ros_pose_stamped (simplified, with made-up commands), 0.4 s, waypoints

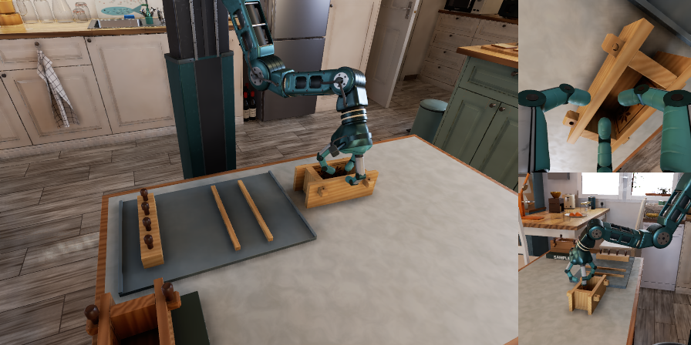R 551 26 80, -5 1 -100, -93 37 5, 41, tips 0 -29 136, 25 14 137, -25 14 136. Base. Camera 898 -567 534, -62 53 -57, 64 77 2
pose: {position: {x: 0.5512, y: 0.0262, z: 0.0800}, orientation: {x: 0.561, y: -0.827, z: -0.019, w: 0.018}}
gripper: {position: 0.0412}
thumb: {thumb_x: 0.0000, thumb_y: -0.0293, thumb_z: 0.1363}
index: {index_x: 0.0247, index_y: 0.0143, index_z: 0.1366}
middle: {middle_x: -0.0250, middle_y: 0.0144, middle_z: 0.1364}
base: {forward: 0.0000, left: 0.0000, turn_left: 0.000}

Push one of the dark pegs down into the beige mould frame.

pose: {position: {x: 0.5434, y: 0.0064, z: 0.0997}, orientation: {x: 0.543, y: -0.839, z: 0.000, w: -0.009}}
gripper: {position: 0.0278}
thumb: {thumb_x: 0.0000, thumb_y: -0.0270, thumb_z: 0.1352}
index: {index_x: 0.0210, index_y: 0.0123, index_z: 0.1355}
middle: {middle_x: -0.0213, middle_y: 0.0125, middle_z: 0.1354}
base: {forward: -0.0001, left: 0.0000, turn_left: 0.000}
